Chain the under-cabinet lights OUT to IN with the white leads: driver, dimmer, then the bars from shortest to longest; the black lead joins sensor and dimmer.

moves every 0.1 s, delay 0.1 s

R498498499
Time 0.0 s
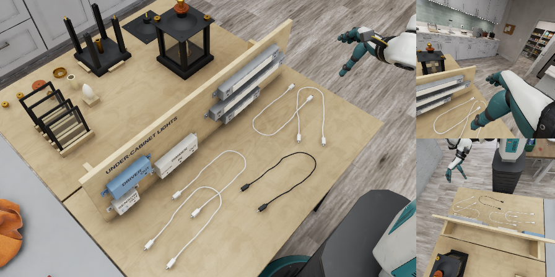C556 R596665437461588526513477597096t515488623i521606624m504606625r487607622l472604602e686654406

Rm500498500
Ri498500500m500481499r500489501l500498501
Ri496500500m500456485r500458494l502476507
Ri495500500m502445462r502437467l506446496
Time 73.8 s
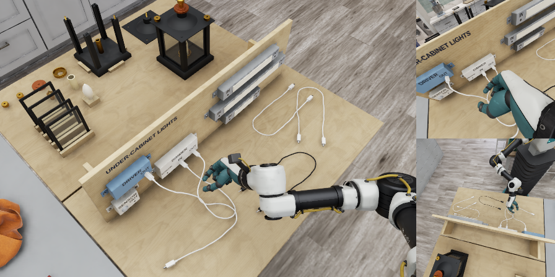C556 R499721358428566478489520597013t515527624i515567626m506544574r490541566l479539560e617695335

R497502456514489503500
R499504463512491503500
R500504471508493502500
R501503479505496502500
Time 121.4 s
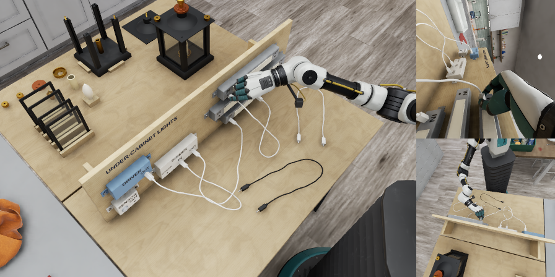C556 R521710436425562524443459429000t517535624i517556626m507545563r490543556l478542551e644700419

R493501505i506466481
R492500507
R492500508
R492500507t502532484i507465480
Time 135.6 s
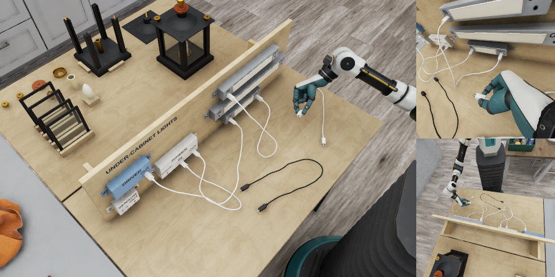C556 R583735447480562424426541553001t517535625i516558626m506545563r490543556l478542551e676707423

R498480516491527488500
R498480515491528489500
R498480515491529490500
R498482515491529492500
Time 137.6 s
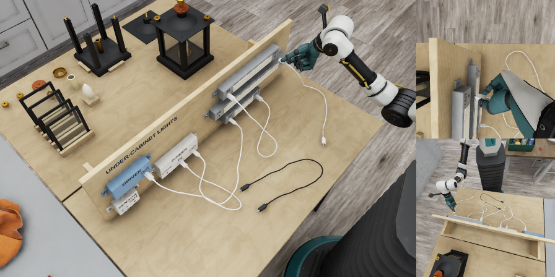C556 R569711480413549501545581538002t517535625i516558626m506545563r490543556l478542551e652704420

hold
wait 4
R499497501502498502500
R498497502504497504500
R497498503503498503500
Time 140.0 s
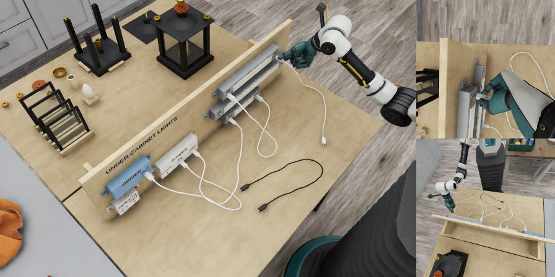C556 R566710483411546500541581542000t516536624i517558626m506545563r490543556l478542551e650703421

R491495501t506534482i507463478
R491496502
R490495503t506533483i508463479
R488495503
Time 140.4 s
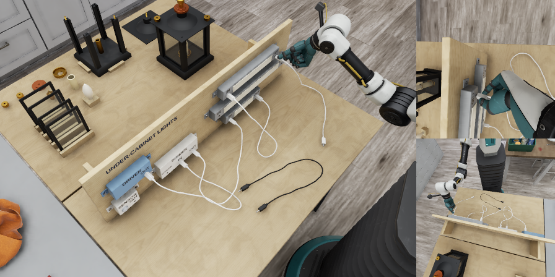C556 R566710483411546500542581542000t516538623i516558626m506545563r490543556l478542551e648702421

R486494503t504533482i508462478
R485493503
hold
R488495502
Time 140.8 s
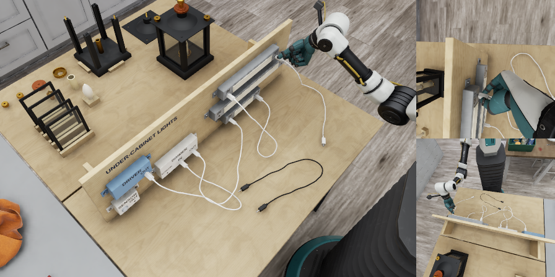C556 R564709484412547500542581541000t512541622i515562627m506545563r490543556l478542551e646701421

R489495501t508529485
hold
hold
hold
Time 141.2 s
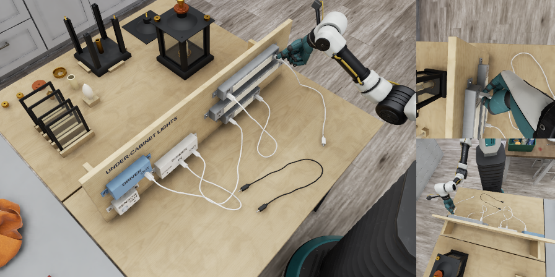C556 R563709484412547500542581541000t511543621i515564627m506545563r490543556l478542551e645701421

hold
R497497499
R501499499t506521490i507465485
R501499499t502508497i502488497
Rt499500499i499502500
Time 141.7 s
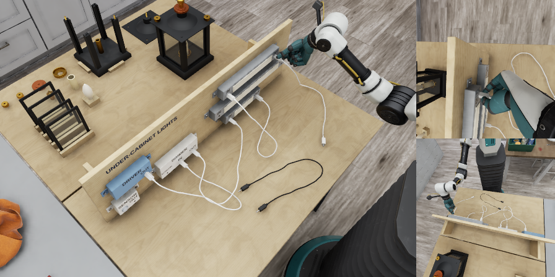C556 R564709484411546500541581542000t512541622i515563627m506545563r490543556l478542551e647702421

R500498498t499499499i499505500
Rt499497500i499506500
Rt502489502i500505499m500499505r500498504l500499504
Rt503487503i500501499m500499504r500499504l500499503
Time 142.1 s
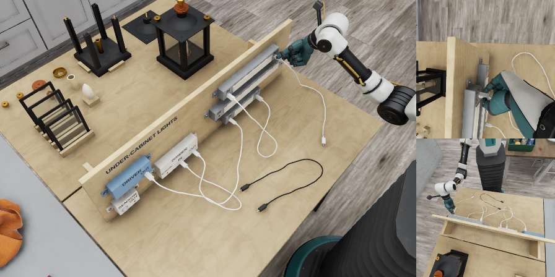C556 R564709484411545500541581542005t511537622i514569627m506545564r490542557l478541552e648702421

Rt503491502i500498499m500499507r500498507l501498506
Rt502496501l501499503
Ri500497499m500500504r500500504l500500503
Rm500501503r500500502l500500502
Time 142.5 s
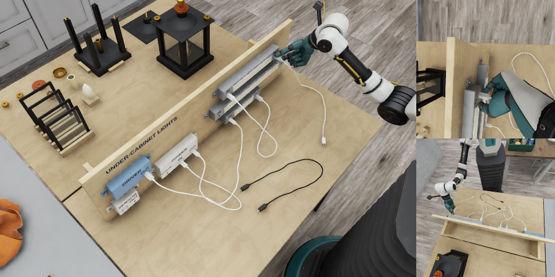C556 R564709484411545500541581542013t514528624i514568626m507543570r490540563l479540557e648702421

Rm500500502r500500502
Rm500500502
R502497498m500500502r500500502l501500501
R508494497501498500500
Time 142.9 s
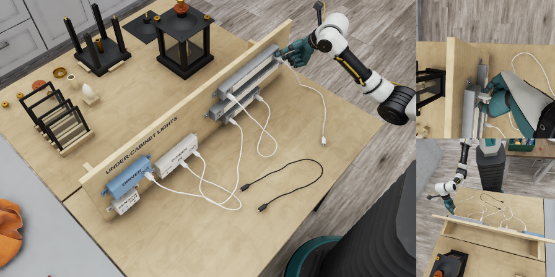C556 R564709484411545499541581542013t515527624i515567625m507544573r490541566l479539559e648702421

R517491495501495499500
R524490492502488499500
R527490489503481499500
R527494485505476498500
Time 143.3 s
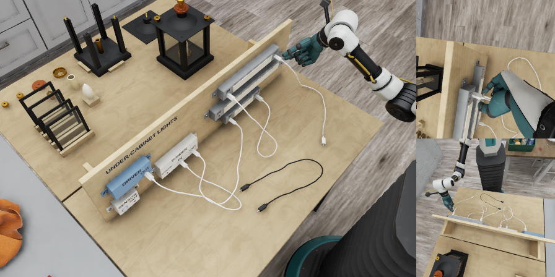C556 R573706481412547487534579551013t515527624i515567625m507544574r490541566l479539559e661702426

R526497481506474499500
R523501479506472500500
R521502478505472501500
R520503478506472502500
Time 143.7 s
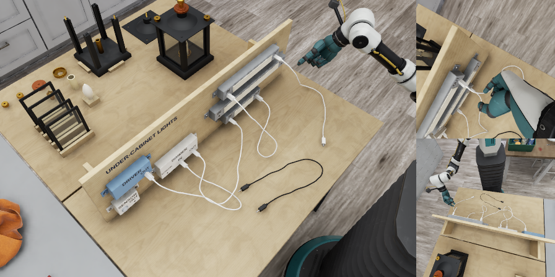C556 R583707472423549459512574566013t515527624i515567625m507544574r490541566l479539559e681697433

R520503478506472503500
R519504479507472504500
R518504479507473505500
R518504478507473506500
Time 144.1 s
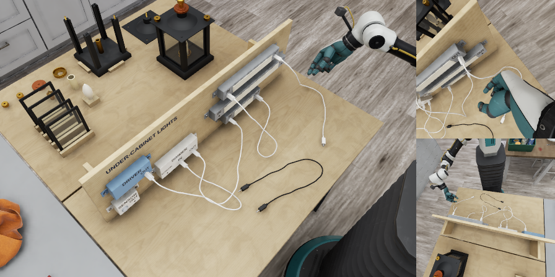C556 R592709462442551436479566572013t515527624i515567625m507544574r490541566l479539559e697686438

R518504478507473507500
R518505478508473508500
R517506478508474509500
R516508478508475511500
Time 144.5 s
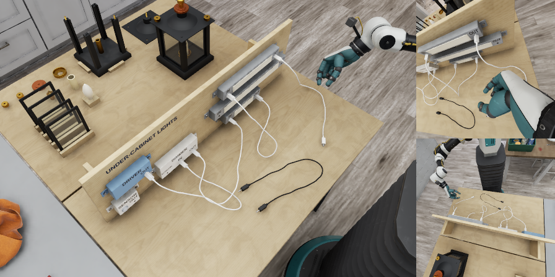C556 R601712453464554424445554564013t515527624i515567625m507544574r490541566l479539559e708670442

R514510478508475512500
R511515479509476513500
R508520480509477515500
R506526481509479515500
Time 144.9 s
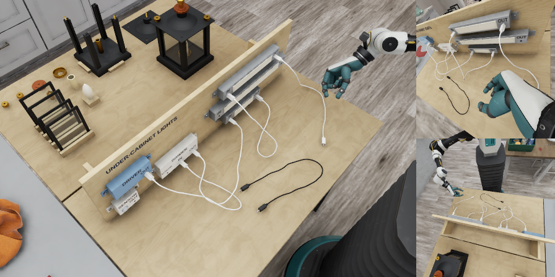C556 R607719444481558421417534545013t515527624i515567625m507544574r490541566l479539559e710667442

R503530483509480515500
R501535486509482515500
R499538487508484514500
R499537487507488512500
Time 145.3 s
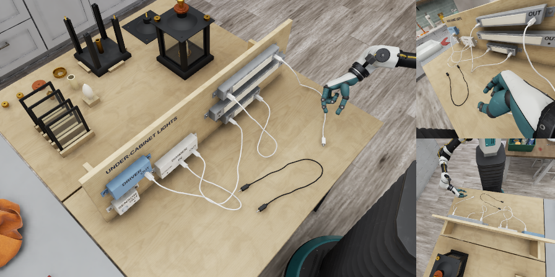C556 R608734438488564424403510524013t515527624i515567625m507544574r490541566l479539559e708687434

R499534488506491510500
R499528491504495506500
R499522493
R499514496
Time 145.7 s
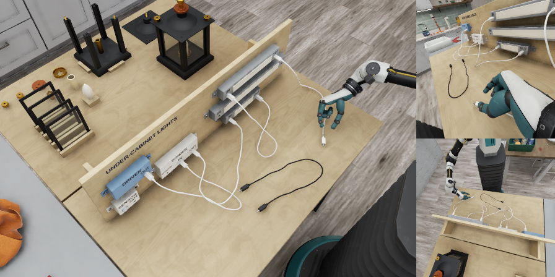C556 R607747434488567426401499516013t515527624i515567625m507544574r490541566l479539559e704698426

R500507497
R500502499
R500501499
hold
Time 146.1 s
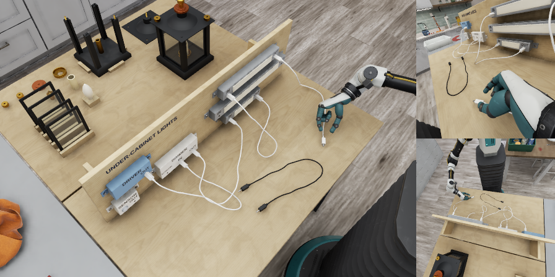C556 R607750434488567427401499516013t515527624i515567625m507544574r490541566l479539559e703700425

hold
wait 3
R499503496503500499500
R498508494506499499500
R498511492508499498500
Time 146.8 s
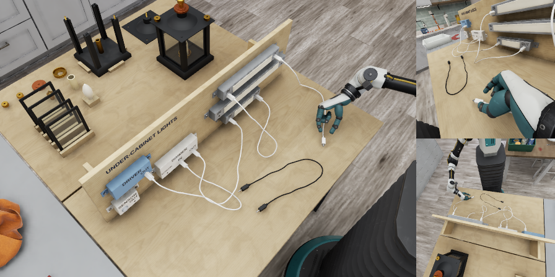C556 R607752433489570429401500515013t515527624i515567625m507544574r490541566l479539559e703702423

R497512492508500498500
R498511492506500499500
R499510493
R499508495
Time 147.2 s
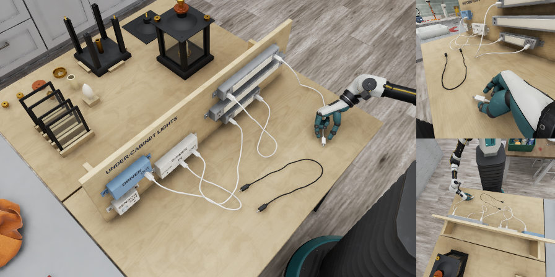C556 R607757430490576435401500515013t515527624i515567625m507544574r490541566l479539559e703706419

R499505497
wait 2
Rt499505500i500496500
hold
Ri500496500
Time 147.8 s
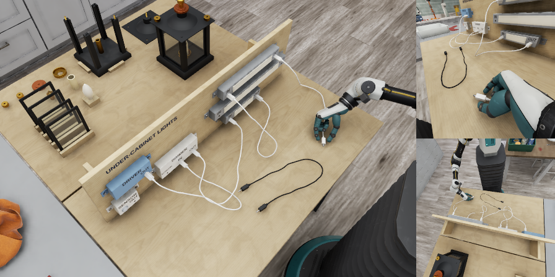C556 R607758430490576435401500515010t516529625i515565625m507544574r490541566l479539559e702707418

Rt499505500i500496500
Rt499505500i500496500
Rt499505500i501495500
Rt499506499i501495500
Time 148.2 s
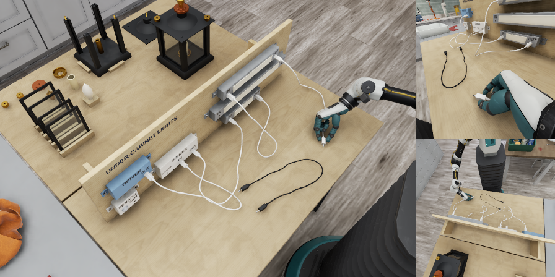C556 R607758430490576435401500515003t516534625i515560625m507544574r490541566l479539559e702707418

Rt499505498i501497499
Rt500513496i502489496m500500498r500500498l500500499
Rt501520492i503481492m500500497r500500497l500500497
Rt500513496i501488496m500500497
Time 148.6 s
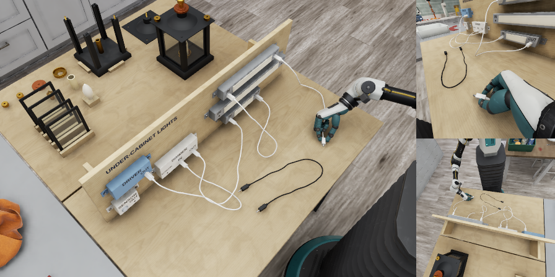C556 R607759430490576435401500515001t516536624i516559625m507544573r490541565l479540559e702707418

Rt500509497i501491497m500500497r500500497l501500497
Rt500510496i502489496m500500497r500500497
Rt500509497i502490497m500500497l501501498
Rm500500497r500500497l500500498
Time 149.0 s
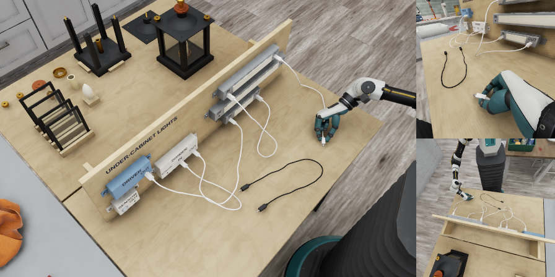C556 R607759430490576435401500515001t516536624i516559625m507544568r490540561l479540555e702707418

Ri501491497m500500497l500500498
hold
R499499499m500500497r500501497l500501498
hold
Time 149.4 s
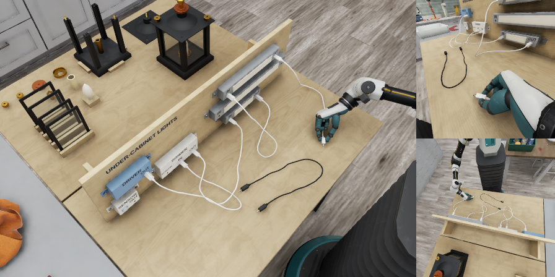C556 R607759430490576435401500515001t516536624i516559625m507544565r490541559l479540553e702707418

hold
R498490501m500501498r499501499l500501499
R497479503499502499500
R495473505495506494500
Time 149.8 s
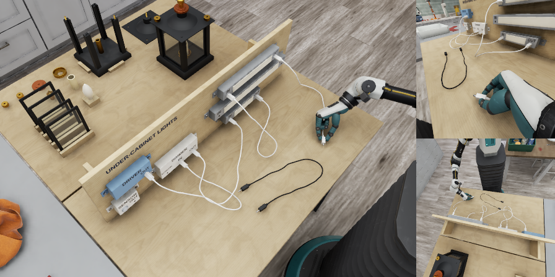C556 R606755431490575435401501516001t516536624i516559625m507545563r490542557l478542551e703705420

R492474505491511488500t501510497r500501499
R489477505489517485500
R487480504488521483500
R487485504488523483500t501511497i502490497
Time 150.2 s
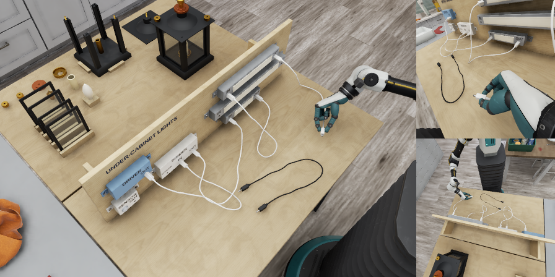C556 R602745433489567427410524536001t516536624i516559625m507545562r490543556l478542551e702703423

R487488503488525484500
R487490503489527486500t501513496i502487495
R488491502489527488500t502515495i502485494
R489492501489528489500t502513496i502487495
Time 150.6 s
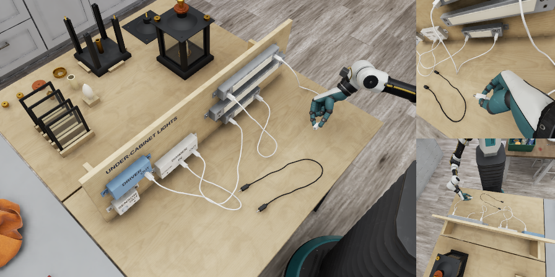C556 R596741434473558423436548559001t516536624i516559625m507545562r490543556l478542551e699706420

R490493501490530491500t501509497i501491497
R490494500491531493500
R490494500491530494500
R491495499491527496500
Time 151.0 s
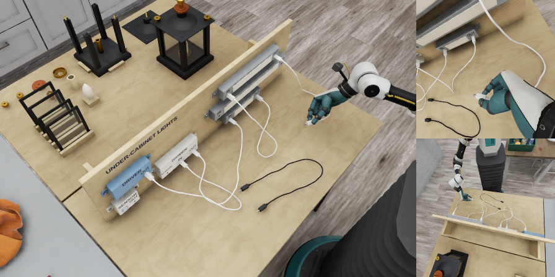C556 R591738435447552433472563572001t516536624i516559625m507545562r490543556l478542551e697711414

R493496499492524498500
R495497499494519499500
R496497499496513500500
R497498499499506500500
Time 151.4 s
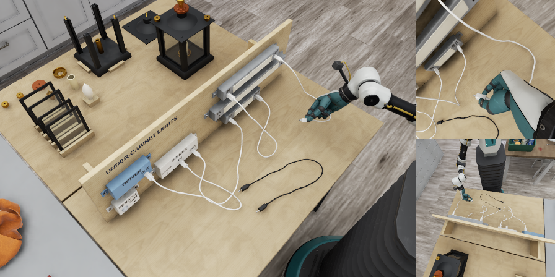C556 R588737436431548446493570571001t516536624i516559625m507545562r490543556l478542551e695716408

R499499499500502500500
hold
hold
R499498499 B500502499
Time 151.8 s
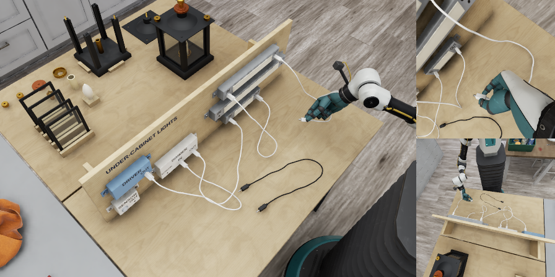C556 R588737436430547447494570571001t516536624i516559625m507545562r490543556l478542551e694716407

B501509496
B503520491
B505531487
B506540483
